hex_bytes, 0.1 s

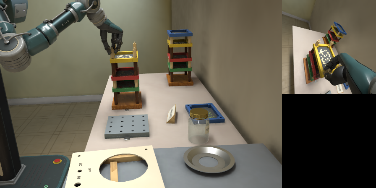R -132 212 1155, 0 100 0, 70 0 71, 6, tips 15 37 124, 24 56 126, 5 59 125, -10 43 56, -22 42 51. Base. Camera 469, -1 33 94, 100 4 0

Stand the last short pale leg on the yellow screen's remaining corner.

7FE7FB834800800800FFF8008008007FC7F07F08007F37F0800800800800800800800800800
